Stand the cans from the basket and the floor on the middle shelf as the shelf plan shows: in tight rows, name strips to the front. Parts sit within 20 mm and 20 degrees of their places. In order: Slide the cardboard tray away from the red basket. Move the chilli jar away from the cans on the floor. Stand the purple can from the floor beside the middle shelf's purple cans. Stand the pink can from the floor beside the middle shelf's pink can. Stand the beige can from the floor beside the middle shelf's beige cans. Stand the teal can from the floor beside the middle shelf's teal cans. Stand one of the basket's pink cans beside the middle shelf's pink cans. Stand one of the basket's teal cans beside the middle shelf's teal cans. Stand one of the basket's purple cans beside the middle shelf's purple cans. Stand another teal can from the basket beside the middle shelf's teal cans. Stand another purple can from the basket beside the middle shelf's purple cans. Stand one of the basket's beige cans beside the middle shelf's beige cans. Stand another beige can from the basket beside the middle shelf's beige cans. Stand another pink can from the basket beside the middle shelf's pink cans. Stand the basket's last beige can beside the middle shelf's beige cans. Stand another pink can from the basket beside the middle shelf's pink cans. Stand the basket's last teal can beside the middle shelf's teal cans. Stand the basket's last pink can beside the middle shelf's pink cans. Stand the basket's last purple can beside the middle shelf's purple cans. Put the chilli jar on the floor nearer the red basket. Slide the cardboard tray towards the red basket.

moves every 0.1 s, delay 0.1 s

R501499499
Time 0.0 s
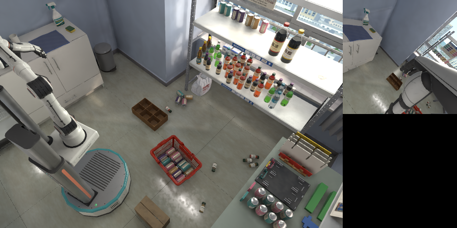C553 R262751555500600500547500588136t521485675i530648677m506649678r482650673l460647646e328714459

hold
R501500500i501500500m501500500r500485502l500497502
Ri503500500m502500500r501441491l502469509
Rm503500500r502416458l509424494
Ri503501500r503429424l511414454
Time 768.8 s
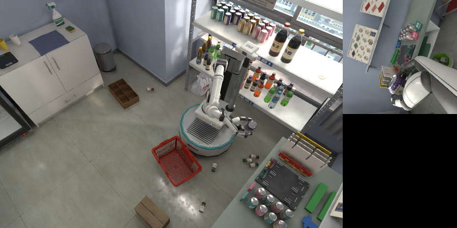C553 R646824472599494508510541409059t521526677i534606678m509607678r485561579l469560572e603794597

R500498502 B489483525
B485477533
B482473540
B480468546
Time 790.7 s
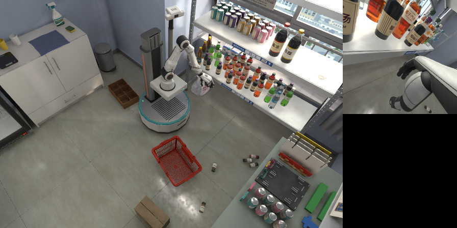C553 R604963698502600494598497482076t521518677i533615678m509615678r486557594l470556584e533805685

R467538516498489508500
R466535512498489508500
R468531508498490508500
R474522504499493506500
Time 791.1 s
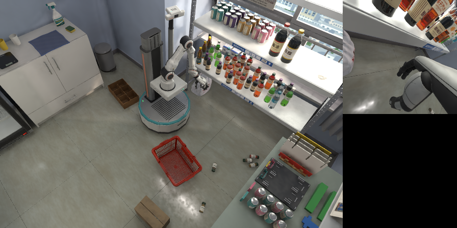C553 R589980704491599488600509498076t521518677i533615678m509615678r486557594l470556584e541812694

R482513502500496504500
R491505501501498502500
R498501500501499501500
hold
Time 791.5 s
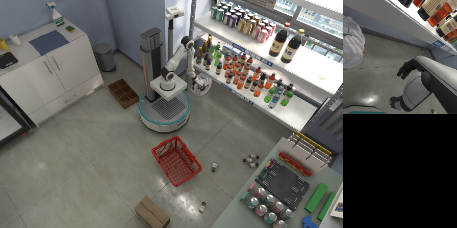C553 R584983705488599488599512502076t521518677i533615678m509615678r486557594l470556584e542814696

hold
hold
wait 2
R501499500
hold
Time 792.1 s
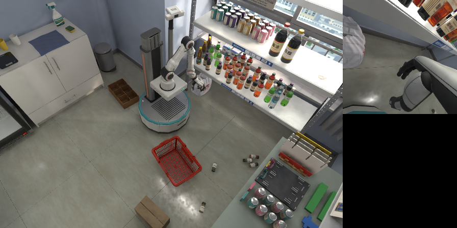C553 R584983705488599488599513502076t521518677i533615678m509615678r486557594l470556584e543814696

hold
hold
B500500502
B499499507
B498498515
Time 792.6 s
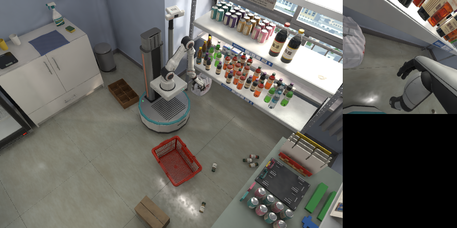C553 R584983705488599488599513503076t521518677i533615678m509615678r486557594l470556584e542814696

B497496523
B497495530
B496494537
B495494544
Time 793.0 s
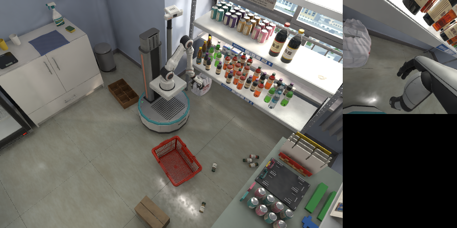C553 R580983712489599487599513510076t521518677i533615678m509615678r486557594l470556584e538814701

B494493551
B494492556
B494490561
B493489568
